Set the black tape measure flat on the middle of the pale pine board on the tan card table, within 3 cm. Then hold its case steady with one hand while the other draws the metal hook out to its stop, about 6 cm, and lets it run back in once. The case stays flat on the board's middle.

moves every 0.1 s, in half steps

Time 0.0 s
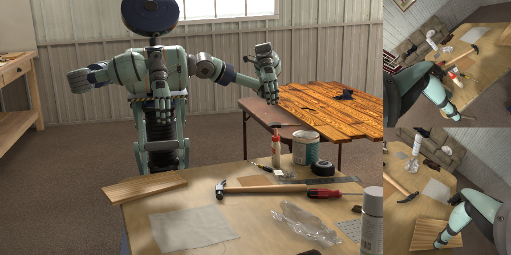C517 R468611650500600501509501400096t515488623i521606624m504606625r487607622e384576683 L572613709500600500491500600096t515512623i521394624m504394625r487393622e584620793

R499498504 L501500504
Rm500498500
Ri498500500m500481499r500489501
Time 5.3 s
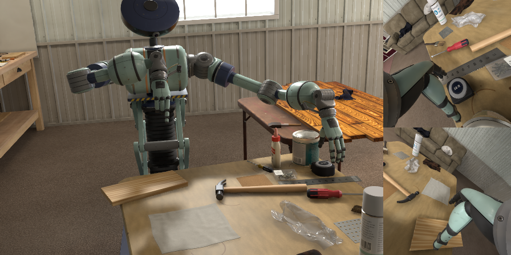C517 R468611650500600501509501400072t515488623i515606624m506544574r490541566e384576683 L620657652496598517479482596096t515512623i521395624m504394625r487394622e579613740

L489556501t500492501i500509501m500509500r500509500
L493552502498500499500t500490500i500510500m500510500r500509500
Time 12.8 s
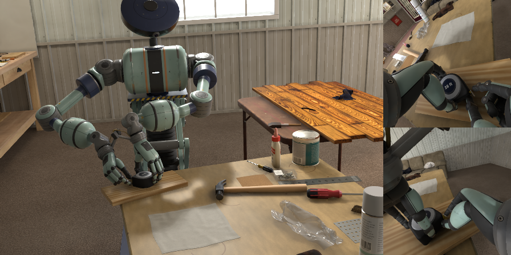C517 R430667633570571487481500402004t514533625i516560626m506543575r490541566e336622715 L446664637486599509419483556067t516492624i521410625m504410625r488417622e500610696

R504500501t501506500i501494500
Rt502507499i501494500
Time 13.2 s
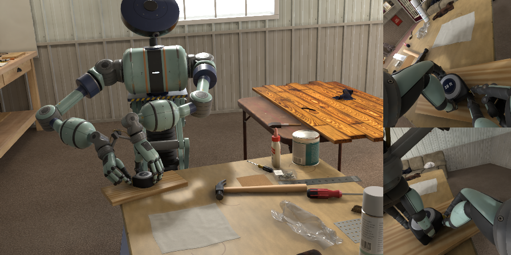C517 R430668633569571487481500402000t513537625i516555627m506543575r490541566e336622715 L446664637486599510419483556067t517492624i521410625m504410625r488417622e500610696

R502500501t502509497i501493497m500500498r500500498
R496500492t503511496i501490496m500500497r500500497
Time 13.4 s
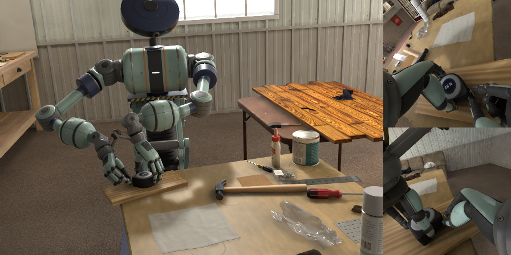C517 R430668633569571487481500402000t513538625i516554626m506543573r490541565e336622715 L446664637486599510419483556067t517492624i521410625m504410625r488417622e500610696

R489498483m500500497r500500497
R479498474t503511497m500500497r500500497
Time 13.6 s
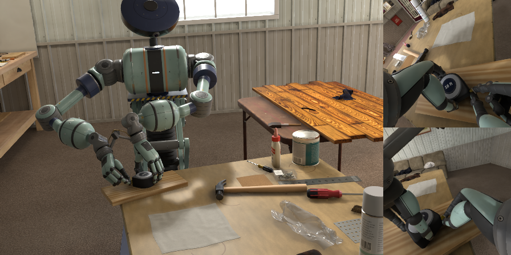C517 R429668631570571487481500402000t514538625i517552625m506543572r490541563e336622715 L446664637486599509419483556067t518492624i521410625m504411625r488417622e500610696

R473498468i501494498m500500497r500500497 Lt498470496m500512499
R471496467t501510497i501495498m500500497r500500497
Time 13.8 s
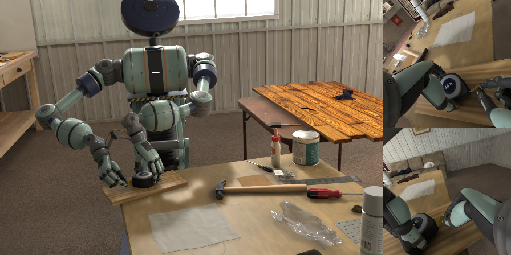C517 R426668627570571487481500402000t514538625i517552625m506544569r490541561e336620714 L446664637486599510419483556067t518492624i521410625m504411625r488417622e500610696

R472496469t501509497i501496498m500500497r500500497
R477498475t500506498i500498499m500500497r500501498 Lt497470496
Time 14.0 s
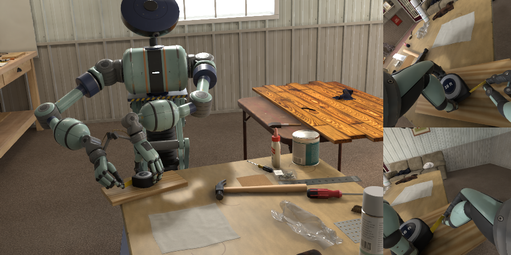C517 R424668623570570486481500402000t514538625i517552625m506544568r490541559e336619713 L446664637486599510419483556067t517492624i521410625m504411625r488417622e500610696

R482500479t500507498i500497499m500501498
R486498485i500497500
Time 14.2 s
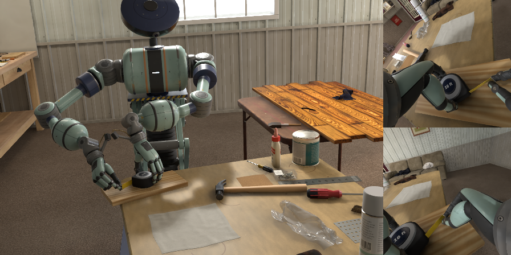C517 R422668621570570486481500402000t514538625i517553625m506544566r490542559e336618712 L446664637486599510419483556067t517493624i521410625m504411625r488417622e500610696

R491496490t500508498i501496499r500500501 Lt498468495i500520499m501512499
R494498498t500507498i501497499m500500501 Li500521499
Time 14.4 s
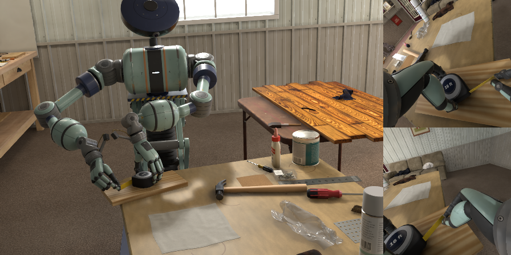C517 R421668620570571486481500402000t514537625i517552625m506544566r490542559e336617712 L446664637486599510419483556067t517492624i521410625m504411625r488417622e500610696

Rt500508498
Rt500509497i501496499 Lt497468495
Rt500510496m500500499r500500499
Rt500508498
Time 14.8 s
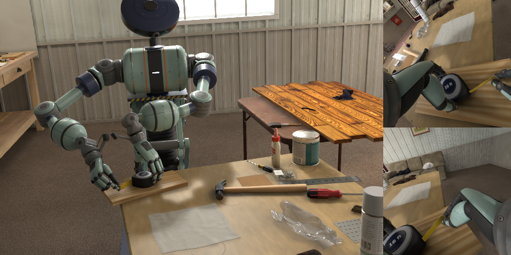C517 R421668620570571486481500402000t514537625i517552625m506544566r490541559e336617712 L446664637486599510419483556067t517492624i521410625m504411625r488417622e500610696

R501500504t500503499i500499499m500500499
R502500507t500500501i500501500m500500501r500500501
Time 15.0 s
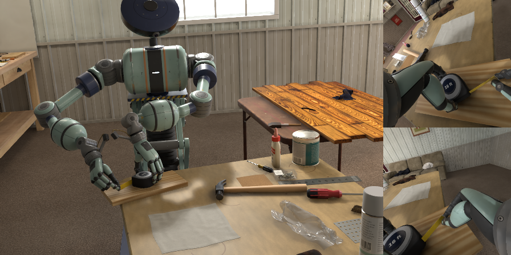C517 R421668620570571486481500402000t514536625i517552625m506544566r490541559e336617712 L446664637486599510419483556067t516492624i521410625m504410625r488417622e500610696

R503498510t500499500
R501498509i500502500
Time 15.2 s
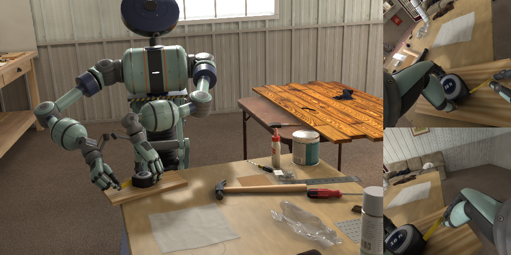C517 R421667621570571486481500402001t514533626i517553625m506544567r490541560e336617712 L446664637486599510419483556067t516492624i522410625m504410625r488417622e500610696

R496496511t500501499
R490494516t500501499i499504500
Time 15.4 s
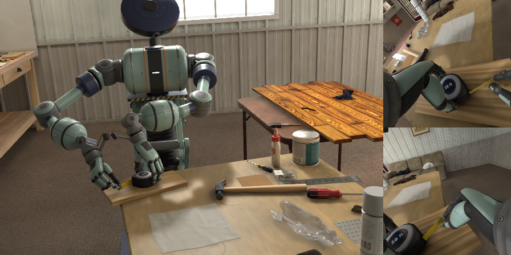C517 R421667622570570486481500402003t514531626i517554625m506544567r490541560e335617712 L446664637486599510419483556067t515492624i522410625m504410625r488417622e500610696

R485490520t500498498i499507500m500500502r500499502
R484488522t500496498i498510501m500499504r500499504
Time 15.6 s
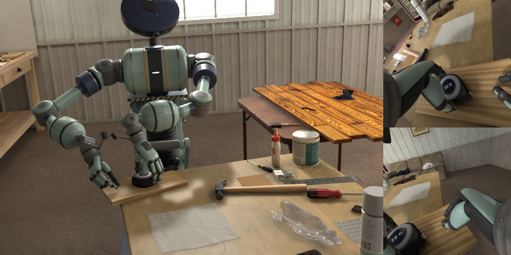C517 R419666623569571486481500402005t514532625i517558625m506544568r490541561e333616714 L446664637486599510419483556067t513492624i522410625m505410625r488417622e500610696

R492492518t501495499i499508500r500499504
Ri499505500m500499504r500500504 Lt502468495m500514498
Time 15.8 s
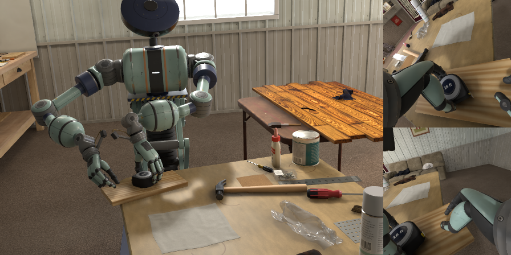C517 R418665624569571486481500402011t515528624i516563625m506543571r490540564e332615715 L446664637486599509419483556067t513492624i522410625m505410625r488417622e500610696

Rt501500500m500500502
Rm500500502
R501498504t500499500i500503500 Lt502476497i499516499m500510499
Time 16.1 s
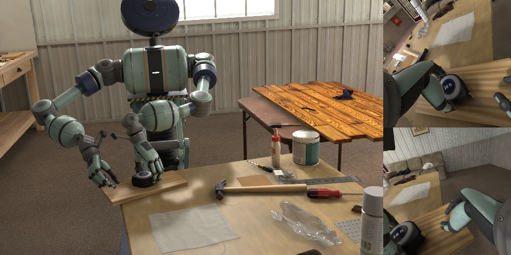C517 R418666624570571486481500402011t515528624i515565625m506543573r490541566e332615715 L446664637486599510419483556067t513492624i522410625m505410625r488417622e500610696

R496490507t500495500i500506500m500500501 Lt501492500i500505500m500504500
R488482511t500491500i500509500 L501498503t500501500i500499500m500499500e490492499
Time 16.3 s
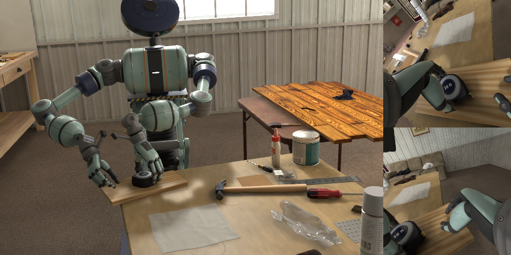C517 R418665625570571486481500402014t515526624i516567625m506543574r490541566e331615715 L446664637486599510419483556068t513493624i522410625m504410625r488417622e500610696

R480472514t500490500i500510500 L501496504r500499500e489482494
R473466518t500489500i500511500 L501492504i500499500m500499500r500498500e491482495
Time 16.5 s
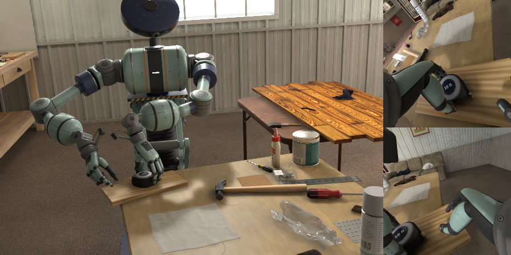C517 R416662626569571486481500402024t515520624i516574625m506543574r490541566e329613717 L446664637486599510419483556071t513495624i522409625m504408625r488417622e500608695

R468456521t500489500i500510500 L501480504t500499500i500499500m500499500e495478496
R463450523 L501466503t500502500i500497500m500497500r500496500e494468494
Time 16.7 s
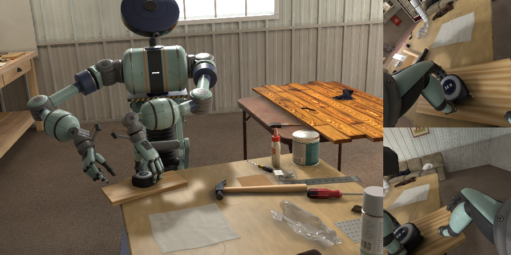C517 R412658627569571486481500402034t515513624i516581625m506543574r490541566e326610719 L446663637486599510419483557072t513495624i522408625m504408625r488415622e501606695

R462448525 L501450504t501507500i500494500m500494500r500491500e494458492
R462452525 L503442510t502511500i499492500m500491500r500487500e501454492
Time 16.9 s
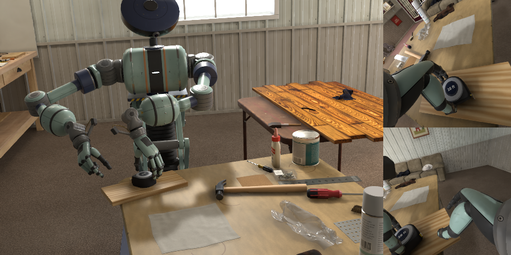C517 R408653630569571486481500402039t515509624i516584625m506543574r490541566e323606722 L446658637486599510419483556077t513498624i522405625m504405625r488411622e502602694

R467456523500500500500 L508430520t502511500i499494501m500490500r500487500e513448492
R475464519 L514422528t501510499i499494499m500492500r500488500e523442493
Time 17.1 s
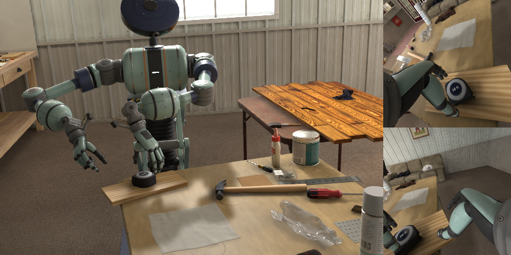C517 R404648631569571486480500402039t515509624i516584625m506543574r490541566e320602725 L447652638486599509419483557092t514506624i521399625m504398625r488402622e504596693

R482474515 L517428542t501506499i500495499e531444496
R488482511 L522440548r500495500e531442496
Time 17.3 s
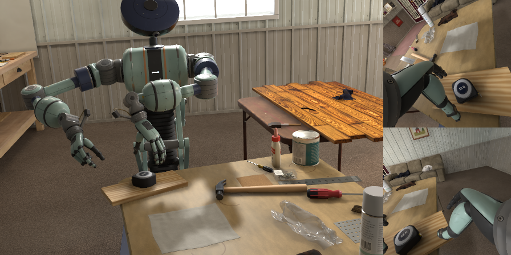C517 R402645633569571486481500402040t515509624i516584625m506543574r490541566e318600727 L448644642486599509419483557096t515511623i521396625m504394625r488395622e508589692

R494490506e506506489 L517458542e523448500
Re510506484 L512474532e511464504
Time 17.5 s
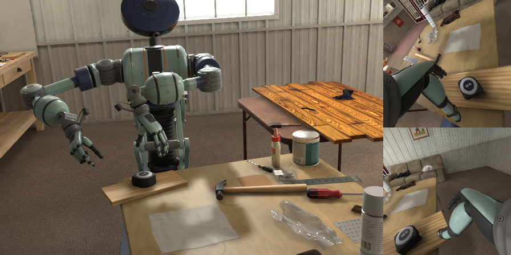C517 R401645633569571486481500402040t515509624i516584625m506543574r490541566e318600728 L450640647486599509419483557096t515512623i521394624m504394625r487393622e512583692

L505482516e502480501
hold
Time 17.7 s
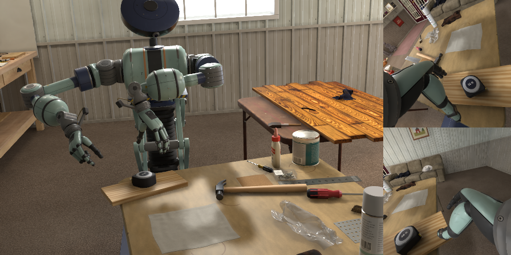C517 R401644633569571486481500402040t515509624i516584625m506543574r490541566e318599728 L451637648486599509419483557096t515512623i521394624m504394625r487393622e513580692

hold
hold
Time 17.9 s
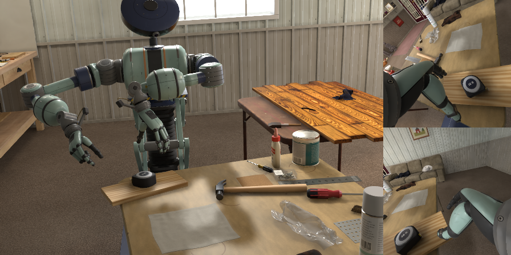C517 R401644633569571486481500402040t515509624i516584625m506543574r490541566e318599728 L451637648486599509419483557096t515512623i521394624m504394625r487393622e513580692

hold
hold
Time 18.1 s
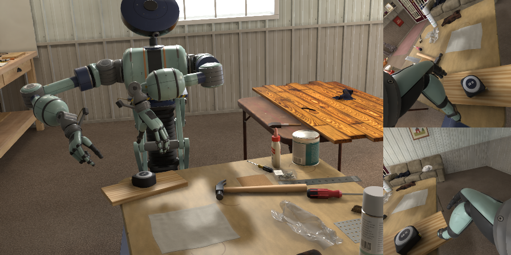C517 R401644633569571486481500402040t515509624i516584625m506543574r490541566e318599728 L451638648486599510419483557096t515512623i521394624m504394625r487393622e513580692

hold
hold
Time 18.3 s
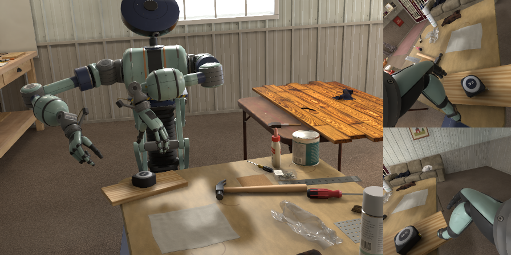C517 R401644633569571486481500402040t515509624i516584625m506543574r490541566e318599728 L451637648486599510419483557096t515512623i521394624m504394625r487393622e513580692

hold
hold
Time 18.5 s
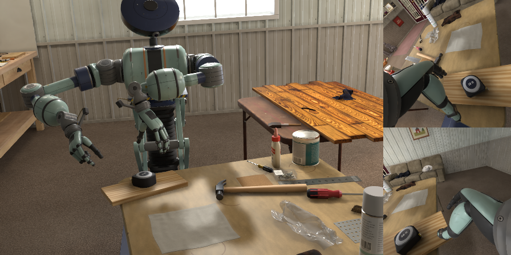C517 R401644633569571486481500402040t515509624i516584625m506543574r490541566e318599728 L451638648486599510419483557096t515512623i521394624m504394625r487393622e513580692

hold
hold
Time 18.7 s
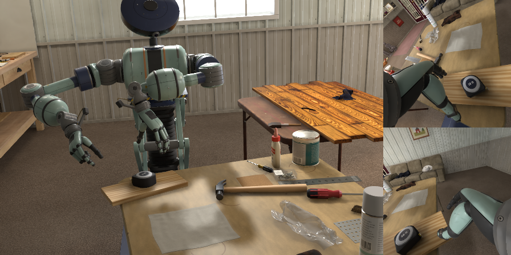C517 R401644633569571486481500402040t515509624i516584625m506543574r490541566e318599728 L451638648486599510419483557096t515512623i521394624m504394625r487393622e513580692

done
